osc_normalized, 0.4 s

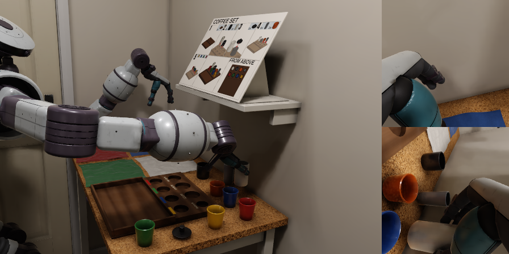R 697 -743 125, 68 -30 -67, 39 92 0, 45, tips 22 23 153, 30 89 154, 6 89 154. L 839 -112 263, 0 0 -100, -100 0 0, 119, tips 21 13 152, 30 -130 154, 6 -130 154. Base. Camera -231 -1388 570, 69 68 -26, 71 -71 4

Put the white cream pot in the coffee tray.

[-0.157, 0.419, 0.016, -0.007, -0.004, -0.084, 0.49, 0.000, 0.000, 0.000, 0.000, 0.000, 0.000, 0.000, 0.000, 0.000, 0.000, 0.000, 0.000, 0.000, 0.000, 0.000, -1.00, 0.000, 0.000, 0.000, 0.000, 0.000, 0.000, 0.000, 0.000, 0.000, 0.000, 0.000, 0.000]
